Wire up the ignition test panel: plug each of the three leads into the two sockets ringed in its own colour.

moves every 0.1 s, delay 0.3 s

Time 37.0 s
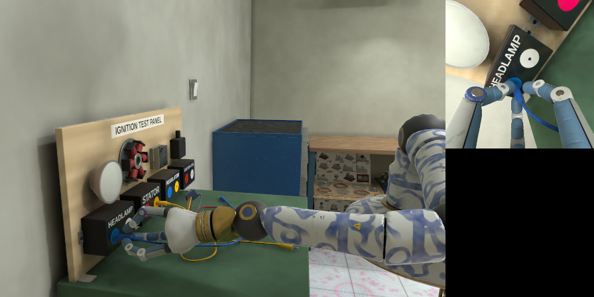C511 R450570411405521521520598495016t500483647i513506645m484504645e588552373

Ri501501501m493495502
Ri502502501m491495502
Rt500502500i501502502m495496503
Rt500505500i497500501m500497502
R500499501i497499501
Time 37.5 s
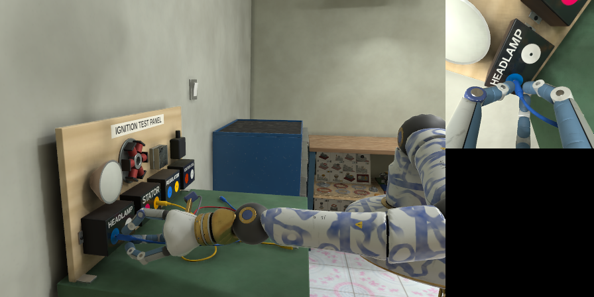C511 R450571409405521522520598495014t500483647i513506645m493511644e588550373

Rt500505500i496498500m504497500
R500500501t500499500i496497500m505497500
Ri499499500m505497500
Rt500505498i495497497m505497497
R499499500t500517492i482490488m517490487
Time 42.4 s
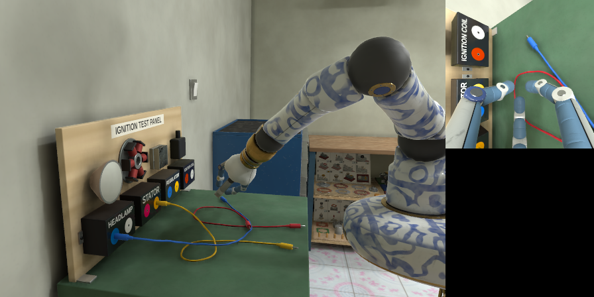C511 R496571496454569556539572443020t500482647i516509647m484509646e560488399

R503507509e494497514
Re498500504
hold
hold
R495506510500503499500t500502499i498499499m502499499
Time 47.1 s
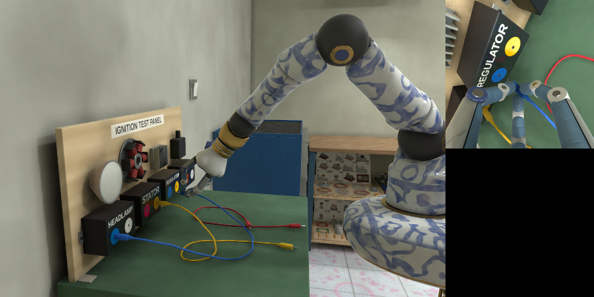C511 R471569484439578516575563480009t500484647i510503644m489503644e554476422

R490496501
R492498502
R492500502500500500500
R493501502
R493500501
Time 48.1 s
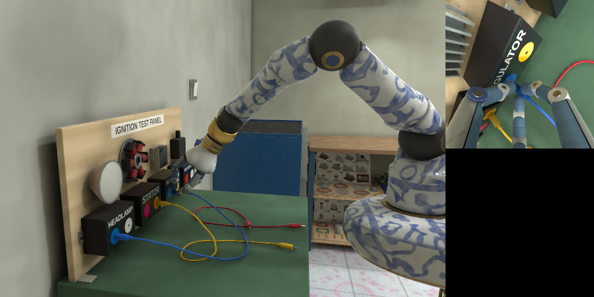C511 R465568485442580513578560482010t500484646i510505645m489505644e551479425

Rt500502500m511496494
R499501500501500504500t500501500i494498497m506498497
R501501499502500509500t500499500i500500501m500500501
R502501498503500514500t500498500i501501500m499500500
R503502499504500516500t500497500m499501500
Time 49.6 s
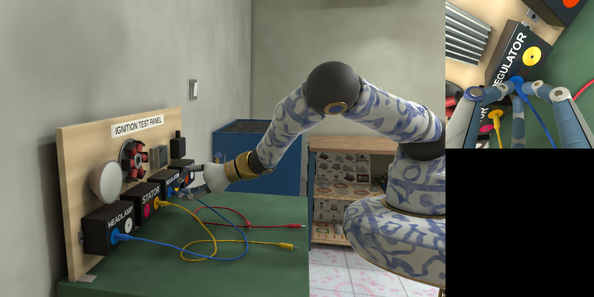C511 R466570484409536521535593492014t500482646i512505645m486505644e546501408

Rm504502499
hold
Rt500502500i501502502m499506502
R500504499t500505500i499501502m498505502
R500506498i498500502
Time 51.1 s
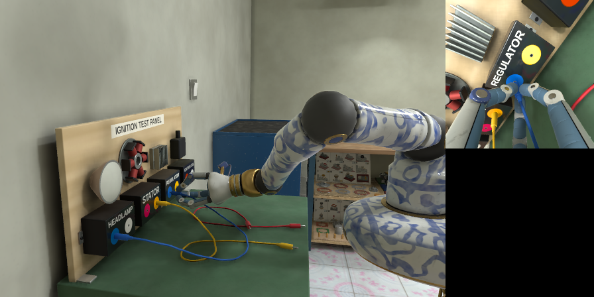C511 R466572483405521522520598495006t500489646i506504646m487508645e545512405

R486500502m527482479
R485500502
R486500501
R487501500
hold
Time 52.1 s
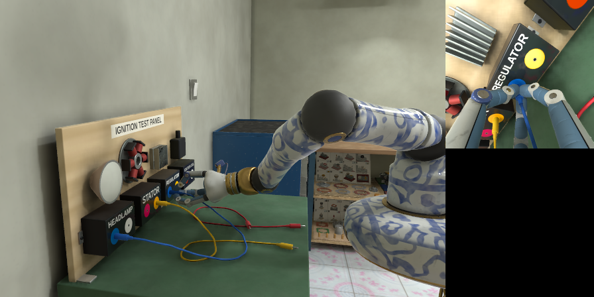C511 R464571484405521523520598495004t500492645i506504645m489510644e544512406

hold
R499501497
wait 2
Rt500512493i485492490m514491492
R499501497t500499500i499500500m501500500
Ri501500500m499500500
R499500498500499499500t500499500i501501500m498501500
R501497498499495498500t500499500i500501499m498501500
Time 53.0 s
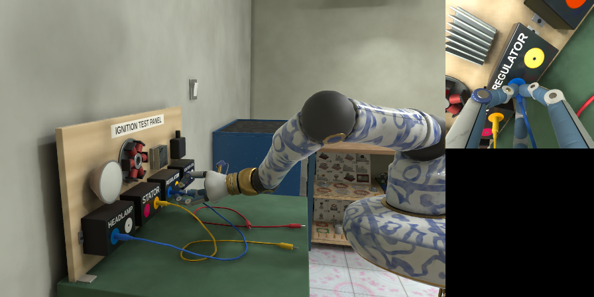C511 R464571484405520523520598495004t500491645i506503645m488509644e544512406

R504494498499490497500t500498499i500501499m497501500
R509491498499486496500i499500498m498501500
R514489498499484495500m500500499
R517489499499483494500i496498497m502499500
R517491500500482494500t500498501i502502500m501498501
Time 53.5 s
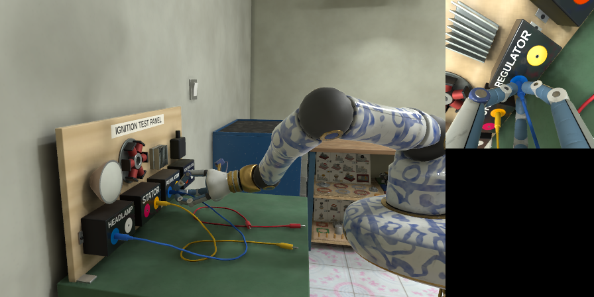C511 R465570483404523516523597497013t500488646i512506647m486511645e543510408

R517494500500481494500t500497501i504503501
R518495500500482494500t500496502i505503502m499498502
R518495500501482494500t500497501m499499501
R517496500502482494500i502501501e492499525
R517498500502482495500e494490529
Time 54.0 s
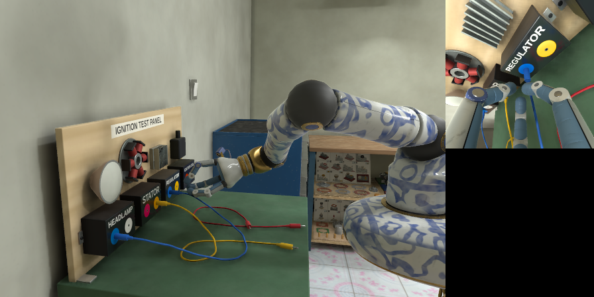C511 R474565481407534485533594505014t500485646i512507645m486510645e539507418

R517498500502482495500i501501500m499500500e497483532
R517499499502481495500e499482530
R517499499503481495500e501482528
R516500499504482495500e503483526
R516501499504482495500e504484524
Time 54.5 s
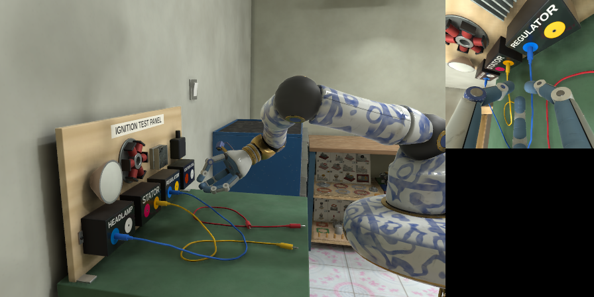C511 R484564480421545458539590521019t500482647i515508646m485509646e536504432

R517502499504482496500e504486522
R517503498504482496500e505485520
R516503498505482496500e506485518
R515504498505482496500e507486516
R516505498505482497500e507488515
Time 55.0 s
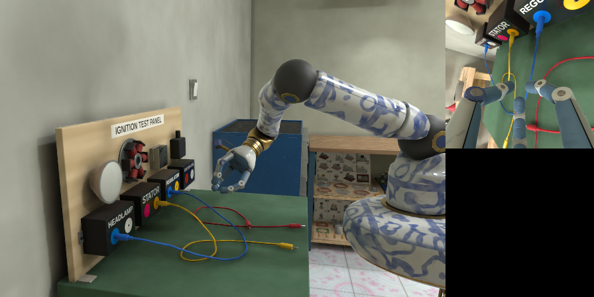C511 R494566479443555439537584540020t500482647i515509646m484509646e537495445

R516506498505483497500e507488513
R515506498506483498500e507488512
R514507497506482498500e507489510
R514509496506482498500e507491509
R512510497506483499500e503496504
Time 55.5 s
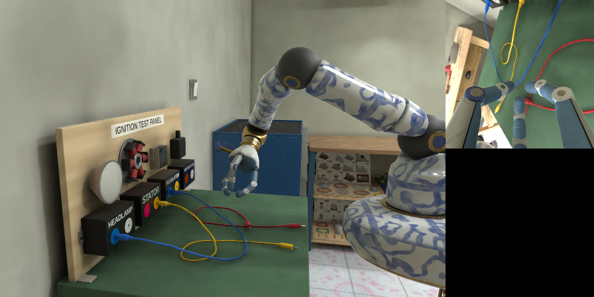C511 R504569478469564429526577558020t500482647i515509646m484509646e541487454

R510511497506483499500
R507511496506483499500
R504510497505486500500
R502507498504489500500
R501504499503494500500
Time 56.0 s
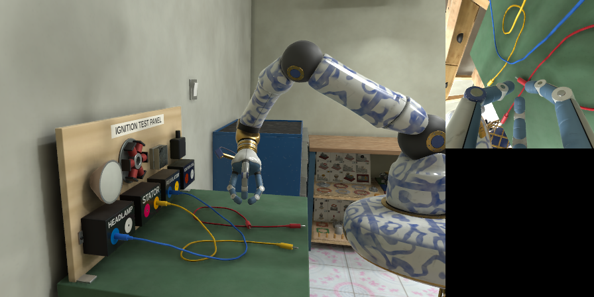C511 R511574476494572431506569572020t500482647i515509646m484509646e543484457

R500501499501498500500
hold
hold
R499507492500499500500t500501500i499499500m501499500
R498515484500498500500t500504498i496498498m504498498
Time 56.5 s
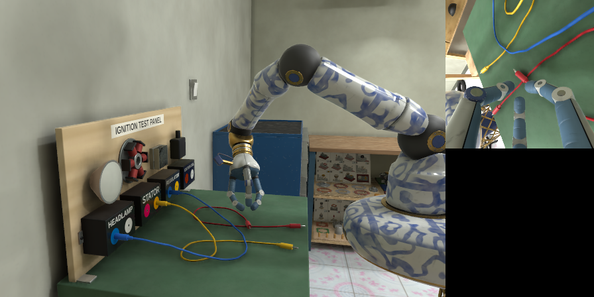C511 R513577476506577436493564576020t500482647i515509646m484509646e541486455

R497517484500498500500t500501500i499499500m501500500
R497515489500498500500t500504498i496498498m504498498
R499512494t500507497i491495496m508495496
R500509498t500499501i501500501m499500501
R500505500t500501500i499499500m501500500
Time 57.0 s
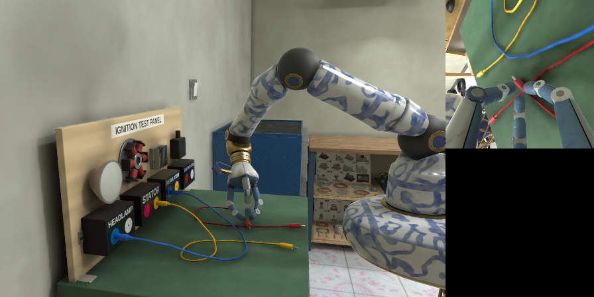C511 R512583470508576436491564576015t500484646i513508646m486508645e540488453

Rt500495502i505504503m496504503
Rt500497501i505505503m496505503
Ri505506503m496506503
Rt500497501i506506503m496505503
R500501500i507507503
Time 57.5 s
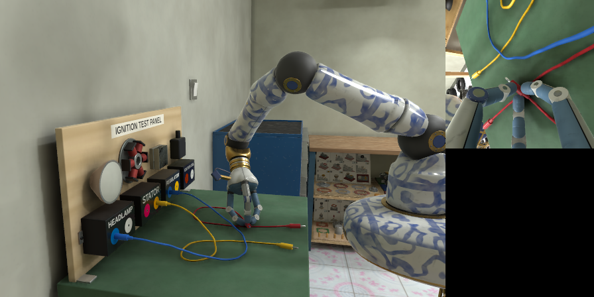C511 R512587469508576436490565576011t500486646i512505645m488505645e539491452

Ri508508503
R500502500m496504501
Ri509509504
Rm495505502
Ri509510504
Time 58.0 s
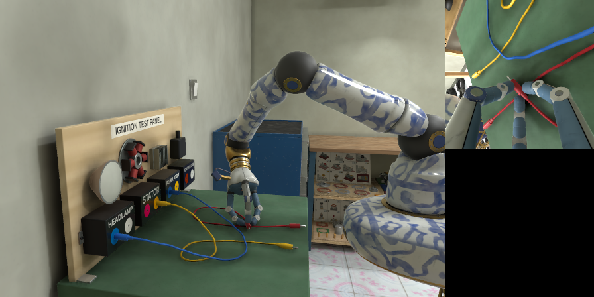C511 R512587469508576436490565576016t500482647i513506645m486508646e539491452

Rt500502500i507508504m499501501
Rt500504500i485493491
Rt500504500m513493493
Ri485493491m514493492
Rt500502500i486493490
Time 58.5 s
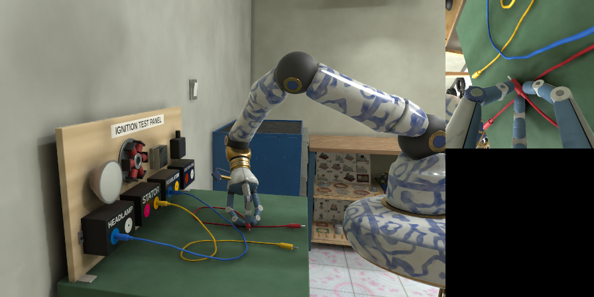C511 R512587469508576436490565576016t500483647i513506645m486508646e539491452

Rt500504499i485495489
Rt500506498i485496490
Rt500508497
Rt500510495i486497490
Rt500511494
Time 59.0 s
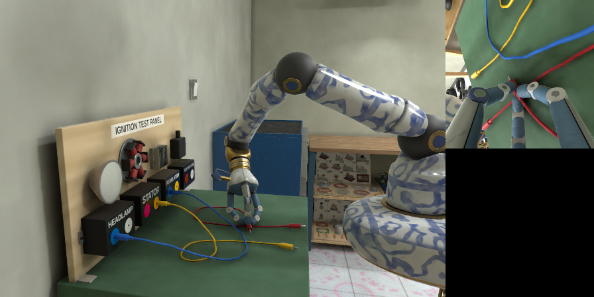C511 R512587469508576436490565576007t500484648i506500640m487504644e539491452

Rt500511493
hold
hold
R500500501
R499498503
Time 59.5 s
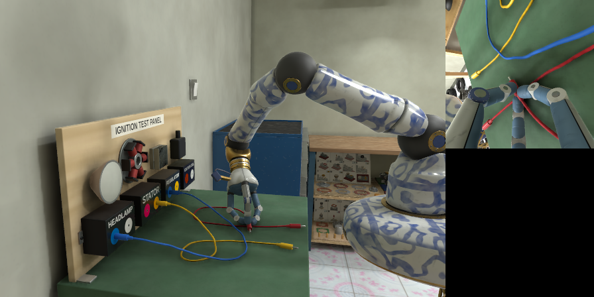C511 R512587469508576436491565576006t500487646i505502640m487505645e539491452

R499496507
R499496513e499503506
R498498519e497508510
R497501520
R498504518
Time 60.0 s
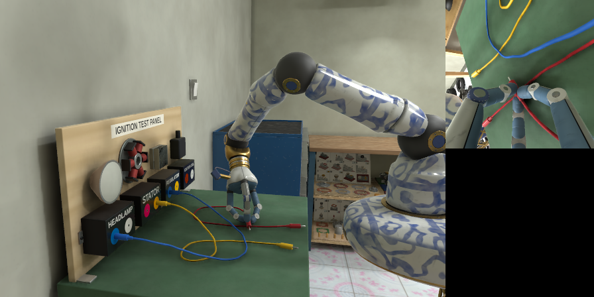C511 R511586471508576436490564576005t500487645i505502640m486505645e539491453

R499504511
R499504504
hold
R500501500
Rt500498503
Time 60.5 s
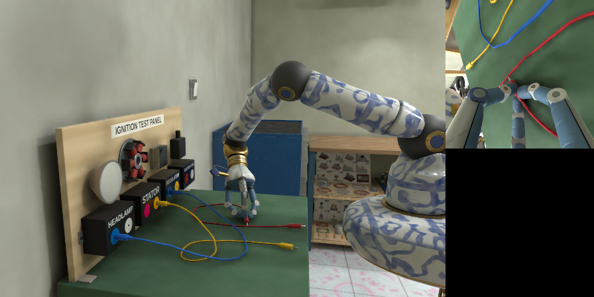C511 R510587480509576436491565576005t500488645i505502640m486505645e538495459

Rt500496504
Rt500495501i511507507m498505502
R500500500t500496500i515510509m497506503
R500499499t500495499i517511509m497507503
Rt500497499i509507504m497507503
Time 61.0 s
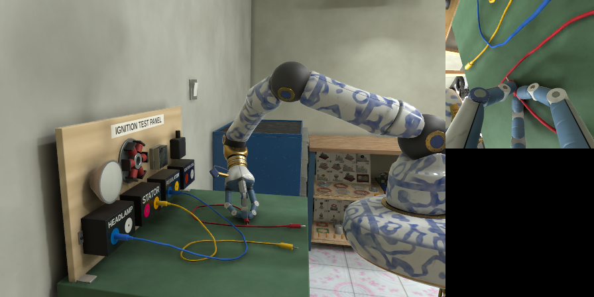C511 R510587480508576436491565576006t500485648i504501640m486504645e537496460

R500500500t500500499i508506503m496507502
R500500500i507506503m496506502
R500497501i506506503m496506502
R501485508500504500500m496506502
R502474515500508500500i503505502e513477512
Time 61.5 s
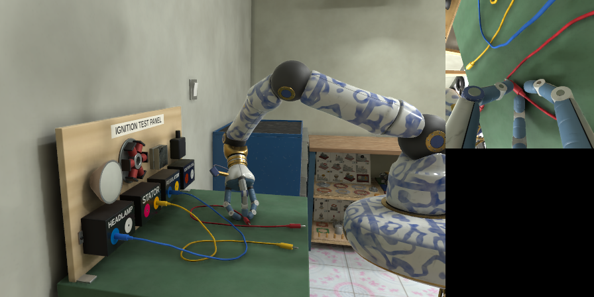C511 R510587480508576436491565576019t500481646i516507646m486508646e538495460

R503478519500509500500i497499499m501498500e513480516
R502488520500509500500i496497498m502496499e507492514
R500496512500506500500i495496498
R501499504
hold
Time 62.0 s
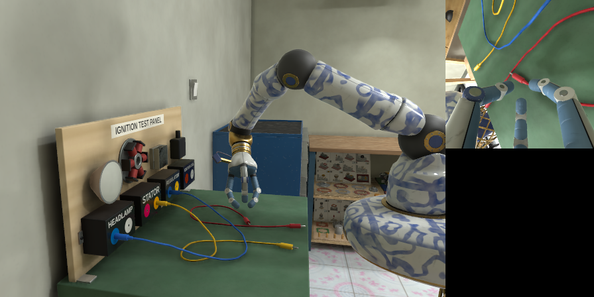C511 R511578486501577436499564577026t500481646i519513649m482513648e541488464

hold
R500507487500493500500t500497501i503501500m497501500
R499514475500485500500
R499517474500482500500m498501500
R500516480500484500500t500499500
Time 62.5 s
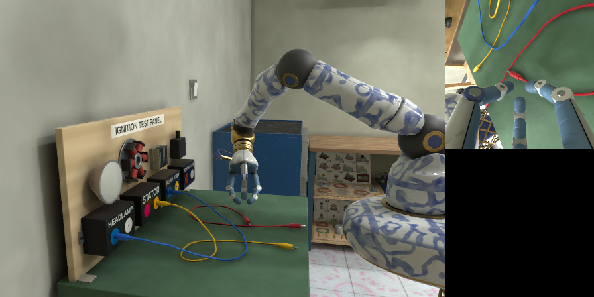C511 R511578488499577436501564577021t500481646i515509647m484510647e542488466

R500513489500490501500
R500509496
R500505500500500500500
hold
Ri500503501
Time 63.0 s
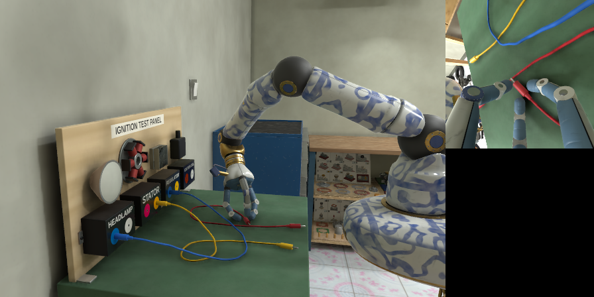C511 R511586478516577438481564574026t500479647i518510647m482510647e539493460

Rm499504501
Ri492498501m508498501
Ri487495496m514494495
Rm513495495
Rm509496495
Ri493499497m506499497
Rm506500498
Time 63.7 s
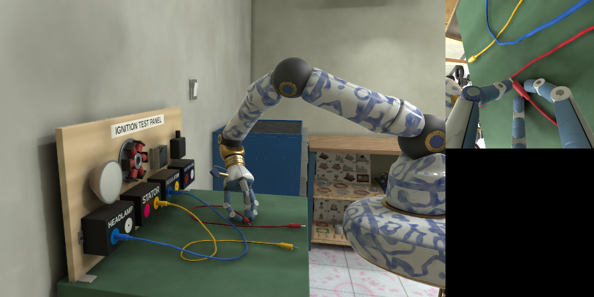C511 R511587478516577438481564574017t500479647i513506646m487506646e538493460

hold
hold
hold
hold
R499499505
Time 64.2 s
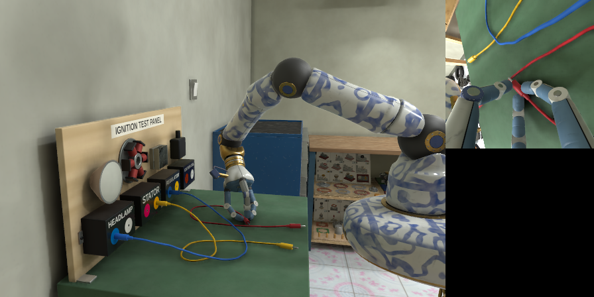C511 R511587478515577438481564574014t500479647i512505645m489504645e538493460

R498498510
R496498516e502502517
R495499518e502504520
R496501516
R498502511
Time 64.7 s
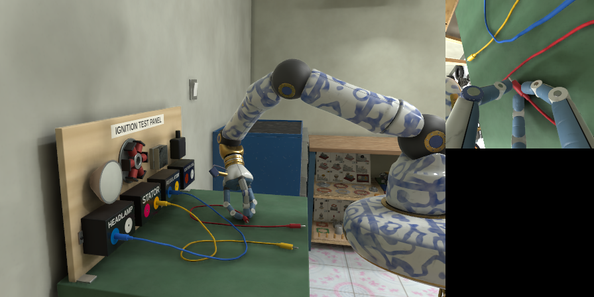C511 R511586481516577438482564574014t500479647i512505645m489504645e538494462

R499501506
hold
hold
hold
Rt500508500i485493491m515494491
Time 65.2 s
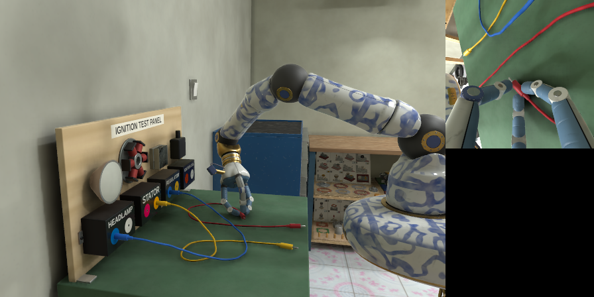C511 R509587487516577438482564574014t500479647i512505645m489504645e539497469

hold
Ri485494491
Ri486498493m513498493
Rt500504499
Rt500505498
Rt500506497
